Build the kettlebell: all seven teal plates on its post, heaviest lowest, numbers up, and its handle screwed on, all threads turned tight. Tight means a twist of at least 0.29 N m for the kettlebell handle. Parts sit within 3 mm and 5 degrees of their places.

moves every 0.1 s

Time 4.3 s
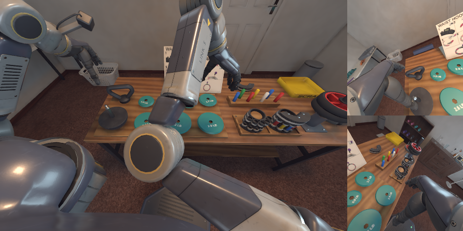C551 R538562340492599508600508503096t515488623i521606624m504606625r487607622l472604602e493551273 L429557352508599514529512405096t515512623i521394624m504394625r487393622l472396602e383559285

R501499499 L501499499
Re502504503
Re504510506
R501500498e506516509
Re505510508
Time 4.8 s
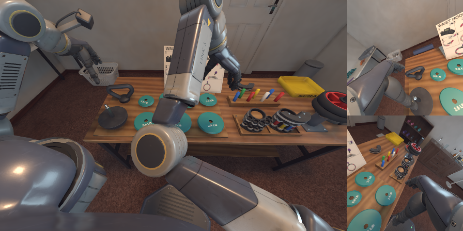C551 R538561340492599508600508503096t515488623i521606624m504606625r487607622l472604602e494554276 L429557352508599514529511405096t515512623i521394624m504394625r487393622l472396602e383559285

hold
hold
hold
hold
B502500503
B510498513
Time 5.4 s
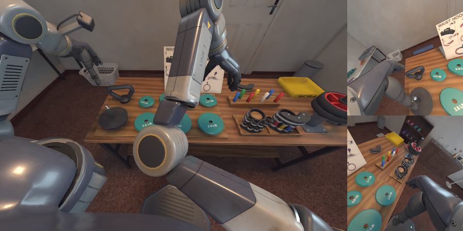C551 R538562340492599508600508503096t515488623i521606624m504606625r487607622l472604602e495556276 L429557352508599514529511405096t515512623i521394624m504394625r487393622l472396602e383559285

B521497528
B532495543
B540495555
B546494563
B549494567
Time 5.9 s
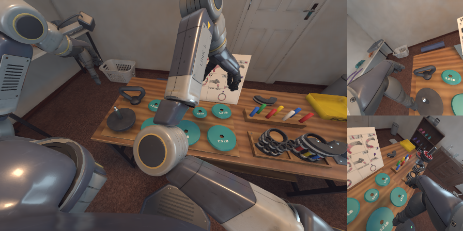C551 R538562341491599508600508503096t515488623i521606624m504606625r487607622l472604602e494556276 L429558352508599514529511405096t515512623i521394624m504394625r487393622l472396602e383559285

B550494568
L500499497 B547495564
B541495557
B533496546
B523497533
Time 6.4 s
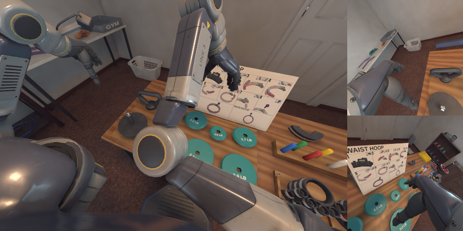C552 R537562340492599508600508503096t515488623i521606624m504606625r487607622l472604602e494556275 L429558352508599514529511405096t515512623i521394624m504394625r487393622l472396602e382560284

B512498517
hold
R501499497
hold
hold
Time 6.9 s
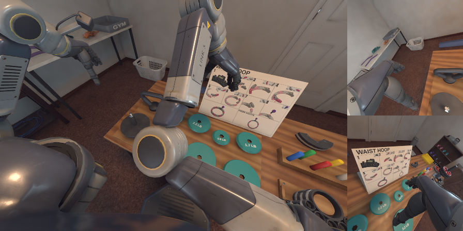C551 R537562340492599508600508503096t515488623i521606624m504606625r487607622l472604602e495556276 L429557352508599515529512405096t515512623i521394624m504394625r487393622l472396602e383560285

hold
hold
hold
hold
hold
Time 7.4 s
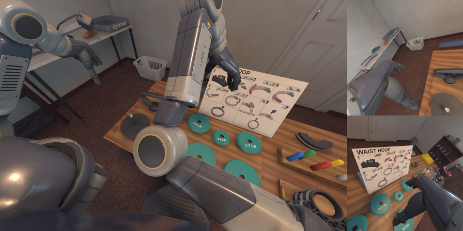C551 R538562340492599508600508503096t515488623i521606624m504606625r487607622l472604602e495556276 L429558352508599514529511405096t515512623i521394624m504394625r487393622l472396602e383559285

hold
R501498499 L501498499
R501494499e500494501 L501493499e500495501
R501487498e500488500 L501487499e500488500
R501482498e500482500 L501481498e500483500
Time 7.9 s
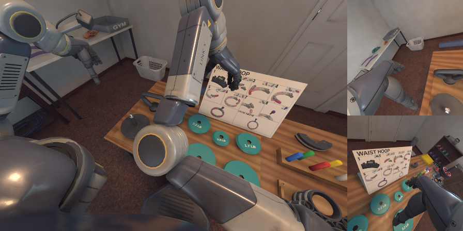C551 R538562340492599508600508503096t515488623i521606624m504606625r487607622l472604602e495556276 L429557352508599514529511405096t515512623i521394624m504394625r487393622l472396602e383559285

R501477498e501478501 L501477498e500479500
R501473499e502475502 L501473498e501476502
R501478499e501480502 L501478499e500480501
R501481499e501482501 L501480499e500482500
R500481499e500481500 L501481499e500482500
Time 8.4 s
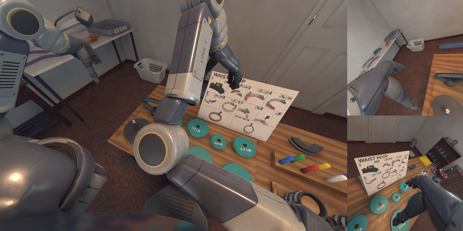C551 R538560340492599508600508503096t515488623i521606624m504606625r487607622l472604602e495555277 L429556352508599514529511405096t515512623i521394624m504394625r487393622l472396602e383558285

R500481498e500481500 L501480498e500482500
R501480498e500480500 L501479498e500481500
R501480498e500479500 L501479498e500481500
R501482499e500482501 L501481499e500483500
R501480499e501481501 L500480499e501481500
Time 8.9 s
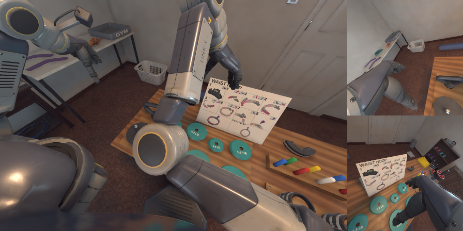C551 R537560341492599508600508503096t515488623i521606624m504606625r487607622l472604602e495555276 L429556352508599514529511405096t515512623i521394624m504394625r487393622l472396602e383558285

R501478498e501478501 L501478499e501479500
R501478498e500478500 L501478498e500479500
R501480498e500480500 L501480498e500481500
R501483498e500483501 L501482498e500484500
R500486499e500484500 L501485499e500485499
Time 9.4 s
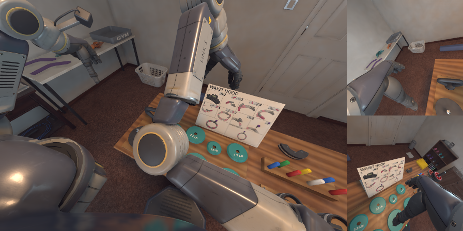C551 R538561340492599508600508503096t515488623i521606624m504606625r487607622l472604602e495555276 L429556352508599514529511405096t515512623i521394624m504394625r487393622l472396602e383558285

R501491499e499489499 L501490499e499490498
hold
hold
hold
hold
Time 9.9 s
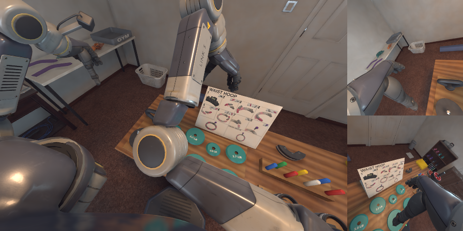C551 R538562340492599508600508503096t515488623i521606624m504606625r487607622l472604602e495556276 L429558352508599514529511405096t515512623i521394624m504394625r487393622l472396602e383559285

R501498498
Lt502491501
Lt503482502
Lt504468503
Lt504461500
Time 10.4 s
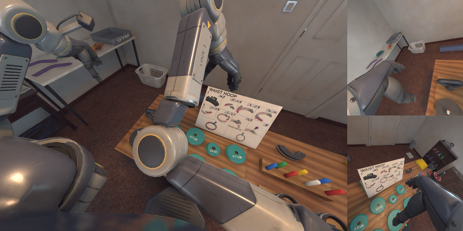C551 R538562340492599508600508503096t515488623i521606624m504606625r487607622l472604602e495556276 L429557352508599514529511405080t518489626i521394624m504394625r487393622l472396602e383559285

Lt505459493
Lt505458485
Lt505461479
Lt505467474
Lt505473474
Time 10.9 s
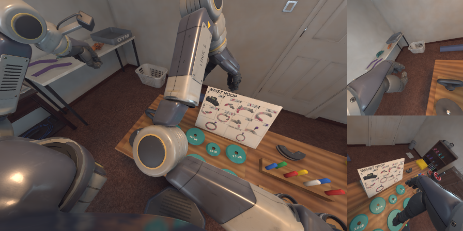C551 R538562340492599508600508503096t515488623i521606624m504606625r487607622l472604602e495556276 L429557352508599514529511405020t526429602i521394624m504394625r487393622l472396602e383559285

hold
hold
hold
Lt498498497
Lt497498497
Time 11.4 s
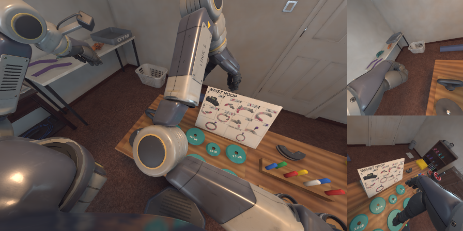C551 R538562340492599508600508503096t515488623i521606624m504606625r487607622l472604602e495556276 L429557352508599514529511405010t530419590i521393624m504394625r487393622l472396602e383559285

L501498497t496498497
Lt497498498
Lt497499498
Lt498499499
Lt498498497
Rt500501500 Lt499497496
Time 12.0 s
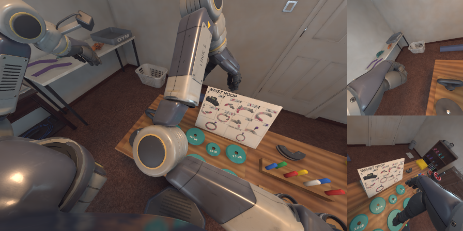C551 R538562340492599508600508503096t515488623i521606624m504606625r487607622l472604602e495556276 L429557352508599514529511405010t527419591i520393624m504394625r487393622l472396602e383559285

Rt503514502 Lt499498497
Rt504523503 Lt499498498
Rt505540502 Lt498499499
Rt504540497
Rt505543489 Lt499498497
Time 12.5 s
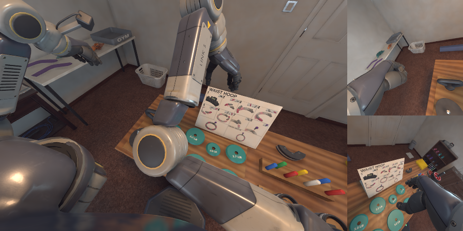C551 R538562340492599508600508503060t520531625i521606624m504606625r487607622l472604602e495556276 L429557352508599514529511405010t526419592i520393624m504394625r487393622l472396602e383559285

Rt505540482
Rt505536476
Rt504529476 Lt499498498
Rt504522478 Lt498499499
Rt502513485 Lt498500500
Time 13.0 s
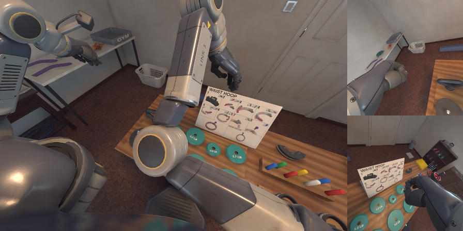C551 R538562340492599508600508503011t530580593i521606624m504606625r487607622l472604602e495556276 L429557352508599514529511405010t527419592i520393624m504394625r487393622l472396602e383559285

Rt500506492 Lt498500500
Lt499498498
Rt497502497 Lt500497496
Rt496502497 Lt500498497
Rt496502498 Lt499499498
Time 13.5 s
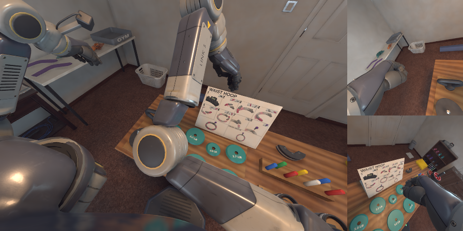C551 R538562340492599508600508503010t528581591i520606624m504606625r487607622l472604602e495556276 L429557352508599514529511405010t527419592i521393624m504394625r487393622l472396602e383559285

R501499497t497501498 Lt499499499
Rt498501499 Lt498500500
Rt499500500
Rt499502497 Lt499498497
Rt499503496 Lt500497496
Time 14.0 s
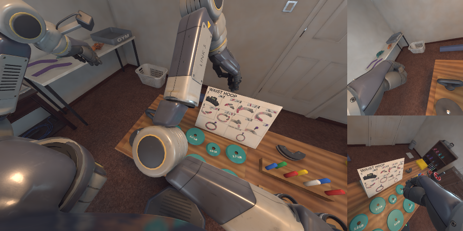C551 R538562340492599508600508503011t527581592i520606624m504606625r487607622l472604602e495556276 L429557352508599514529511405011t526419592i521393624m504394625r487393622l472396602e383559285

R502500500500500499500t499503497 L503500499501501501500
R505499508502498495500t499502498e500498499 L507502502503503503500t500498498e499496496
R507499517503495489500t499501499e499502499 L511505506506505506500t499499499e498492493
R509502528504491481500t498500501e502514502 L516508511509508510500t499500500e500498498
R512505537506488475500e505528505 L521512515512511513500t498500500e503506505
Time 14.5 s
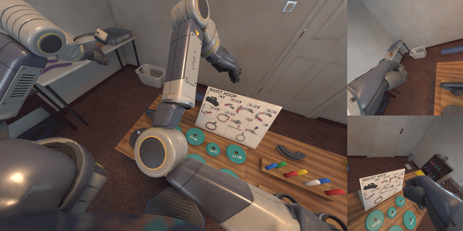C551 R542563351513598513598486513011t526581593i520607624m504606625r487607622l472604602e495559276 L434560357498597524517524405011t526419592i521393624m504394625r487393622l472396602e382558284

R512508545506483469500t499502498e511543507 L525515517513514516500t499498497e504514511
R512512549505480464500t500502496 L528516518514516517500t500497496e505521511
R509514548504478462500t500502497 L529516517515516517500t500497497
R506513544504477461500t499501498 L528516515515517517500t499498498
R503511538505477460500t499501499 L528515513514517517500t499499499
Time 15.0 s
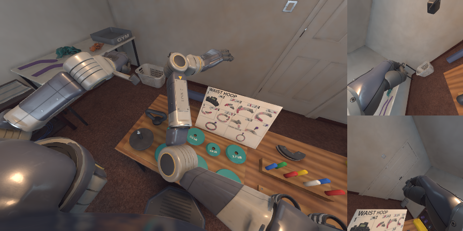C551 R548568377564568536555427542011t526581592i521607624m504606625r487607622l472604602e504586277 L448569367480583553476548416010t526419592i521393624m504394625r487393622l472396602e385566288

R501510533505477461500t499500500 L528515511514517516500t499500500
R499509528505477464500t499499501e536548491 L527515509515518516500t498501502e501518495
R499507521506478467500t499499501e539542490 L525514508516518515500e501518492
R497507514506478470500t500502498e543538489 L524513506516517515500t499498498
R495508508504478474500t500503495 L524513503516517515500t501497496
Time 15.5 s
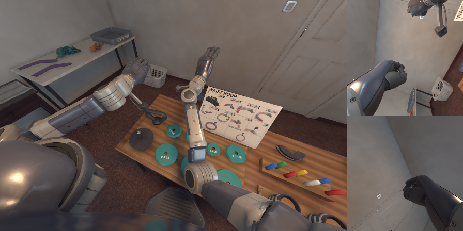C551 R547571392570518569481411542011t526580593i521606624m504606625r487607622l472604602e524611272 L463577374481557580436555446011t525419593i521393624m504394625r487393622l472396602e386576286

R495511503501479477500t500503496 L524513499516518515500
R495514498498480479500t499502498 L524514497515518516500t500499498
R495518494496482481500 L525515495515518516500t499499499
R496520491494485482500t499500500 L524516492516519516500t498500500
R496521489493487482500t499499501 L523517489516520517500t499501501
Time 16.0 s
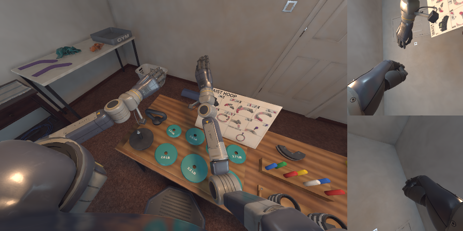C551 R543580391546502589437430534011t526580593i521607624m504606625r487607622l472604602e547623265 L477584372500526597409540489011t525420593i521393624m504394625r487393622l472396602e387587279

R495521487493490482500t498498503 L522517488515520518500t499502503
R494522486493492481500t499498503 L521517486515520519500t499502503
R492521485494493480500t499498503 L519518485515521519500t499502503
R491520484495494480500t499498503 L516518484515521519500t499502503
R490519483496494479500t499498503 L513518483515521519500t499502503
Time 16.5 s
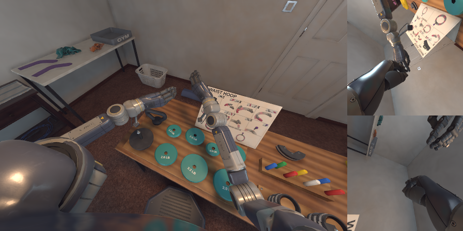C551 R538593383533498594412463530014t524577597i521606624m504606625r487607622l472604602e565626258 L488594365533503594406502533014t524423598i521394624m504394625r487393622l472396602e388591275

R490518482497493478500 L511518482515521519500
R490519481497493478500t500499502 L509518481516522518500t500501502
R491520481496492478500t500500502 L507518481516523518500t500500502
R491519480496491479500 L505518480516523518500
R493519478494491479500 L504519479517523517500
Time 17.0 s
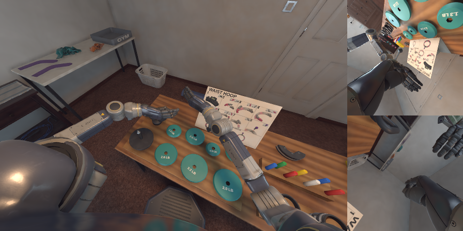C551 R532604373516494598402505517015t524576601i521606624m504606625r487607622l472604602e582623253 L493604353570494571434457562015t524424601i521394624m504394625r487393622l472396602e388589277

R495520475492490479500t500500502 L504519479518524517500t499501502
R497520473491489479500 L504519478518525516500
R499520471490488479500 L505519478518526515500t499500501
R500521467489488479500t499499501 L506520478518526515500
R501522463488488478500t499500500 L507520478518527514500
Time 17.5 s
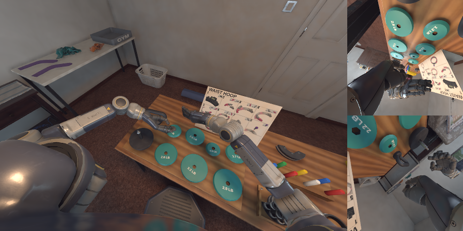C551 R530615359497508600409542494015t523576602i521606624m504606625r487607622l472604602e597615250 L496615341595500532478424562015t523424602i521394624m504394625r487393622l472396602e388583287

R502522460487488478500 L508520479518528513500
R503522457487487477500t500501499 L510520480518529512500
R504522455487487477500 L512520482518529512500t500499499
R505522454488487477500t500501499e523471509 L515519483518529511500
R506523453490487477500t500501499e521470511 L519519483518529510500
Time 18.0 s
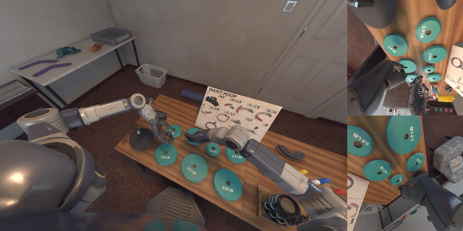C551 R531629335483536592441571461014t523577602i521606624m504606625r487607622l472604602e610603250 L502627329596520480525408529014t523423602i521394624m504394625r487393622l472396602e396577304

R507523453491487477500 L523519484518529510500
R506521453492487477500 L526519484519530509500
R506519452492486478500 L528519484519530508500
R506518450493485479500 L530518484519529508500
R506516450494484480500 L531518483519528508500
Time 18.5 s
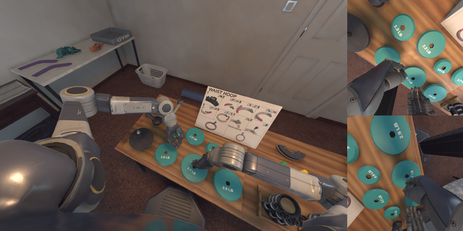C551 R535643304480559578492579439014t523578601i521606624m504606625r487607622l472604602e615593255 L517640318563552442542414469014t523423601i521394624m504394625r487393622l472396602e418570324

R506512453494485482500 L529516483518525507500
R506509457494487484500 L525514485515522506500
R505506465495490488500 L519511489512517505500
R504503476496493492500 L512507492509511504500
R502501488498496496500 L505503496504505502500
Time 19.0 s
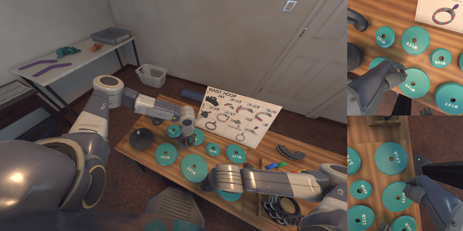C551 R538647286480570568523571434013t523578601i521606624m504606625r487607622l472604602e614589262 L526647312537571440534429438014t523423601i521394624m504394625r487393622l472396602e442566332

L501500499501501500500
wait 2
R499500499
hold
L499500499
L498500499
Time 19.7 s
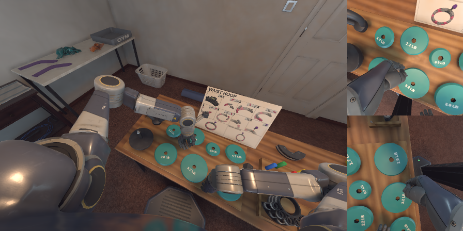C551 R539647285480570568524571434013t523578601i521606624m504606625r487607622l472604602e614589262 L526647312537571440534429438014t523423601i521394624m504394625r487393622l472396602e443566332

hold
L499500500
hold
hold
R499505499 L500505498
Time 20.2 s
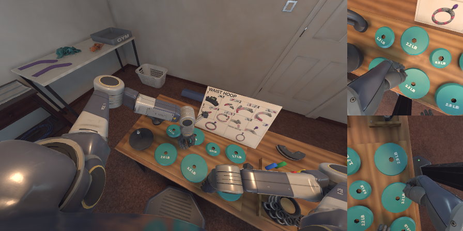C551 R539647285480570568523571434013t523578601i521606624m504606625r487607622l472604602e614589262 L526648312537571440534429438014t523423601i521394624m504394625r487393622l472396602e443566332

R498514500 L501513497
R499522501 L502521496
R500527501 L502527496
R500527500 L501527496
R499523500 L500524496
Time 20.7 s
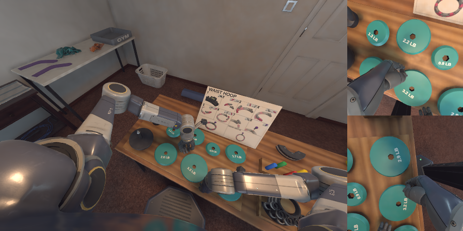C551 R538660286480570568523571434013t523578601i521606624m504606625r487607622l472604602e612592261 L527660311537570439534429438014t523423601i521394624m504394625r487393622l472396602e446572331

R499518500 L500518497
R498512501 L501512497
R498507504 L502507495
R497503506 L502503492
R496500507 L503500491
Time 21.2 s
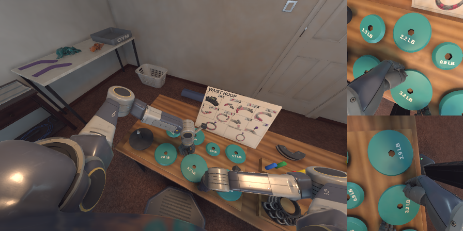C551 R537666289480570568523571434013t523578601i521606624m504606625r487607622l472604602e611594262 L528666308537571440534429438013t523423601i521394624m504395625r487393622l472396602e448576331

R495499508 L504500489
R496496508 L503497490
R496493507i500498501m500499501 L502493491r500502501
R497486505i500497501m500497501 L502486492i500502501m500502501r500503501
R497479503502500499500 L502479493499500498500
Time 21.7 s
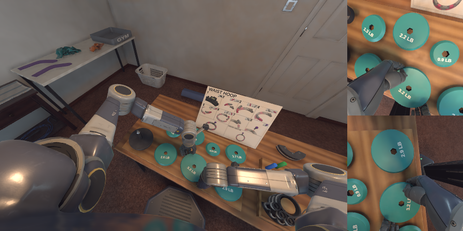C552 R536662290480571567524570433018t523578601i522611622m504611624r487612620l472604602e609594264 L529662306537571440534430437018t523423601i522389622m504389624r487388620l472396602e449574330

R497478502 L501478493r500506502
R497482502r500494502 L501482494499500498500
R498488503m500495501 L502488494
Ri500494502 L502493494
Rr499494502 Lr500507502
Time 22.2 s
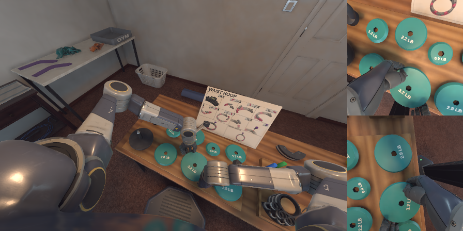C551 R536657290481571567526570433019t523578601i522611622m504611624r487612620l472604602e609592266 L529657306538571441533430437018t523423601i522389622m504389624r487387620l472396602e448571331

Rr499493502 Lm499505501
Li500505502
R492494505 L496494496499499500500
R484488510502500500500 L486488501
R473483516502498500500i500494503m500495501r500493503 L475483507499498499500r499507503
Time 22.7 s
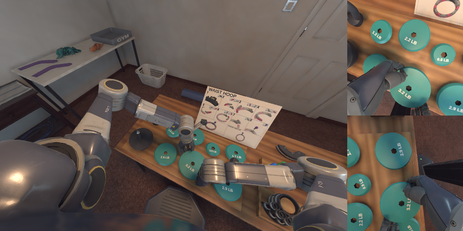C551 R532654293480571567527570434019t523578601i522611622m504611624r487612619l472604602e606593269 L524654308538571441534430437018t523423601i522389622m504389624r487388620l472396602e444569332

R465479521501497501500 L467478512499497499500m500504501r499508503
R460475524501497501500 L461475514499496499500e456484491
R458473525502497501500m500495501r500492503 L459473515499496499500e454482487
R457472525502497501500 L458472515498497500500e454482483
R457472525502497501500 L459472515499497500500e456481480
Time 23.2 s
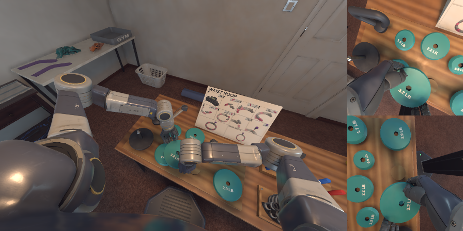C552 R511642304476572566531570436019t523578601i522611622m504612624r487613620l472604602e588595285 L502642319543571444538430440018t523423601i522389622m504389624r487388620l472396602e420560325

R457472525502497501500 L459472515499496499500
R457472525501497502500 L459472515499496499500
R457472526501497502500 L459473516499496500500
R457474526502497502500r499492502e460483517 L459475516499497500500r500509503
R456478526502497502500e459483514 L458479516498497500500
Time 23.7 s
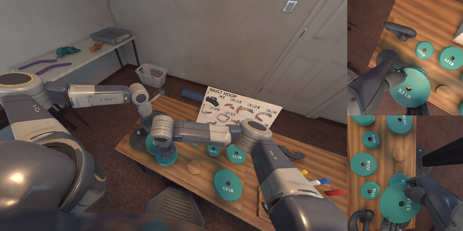C552 R488630317471572563536569437019t523578601i522611622m504612624r487612620l472604602e566586298 L478629331547571447542430442018t523423601i522389622m504389624r487388620l472396602e400550310

R455482526502496501500r499491503e459483511 L457484517498496499500
R454488527502496501500m500496501 L457489517499496499500
R454494527502497502500 L456496517499496500500m500503500
R456499526502497502500 L459501516499496500500i500505502
R461502523502497502500r500491503 L464505514499496500500r500509503
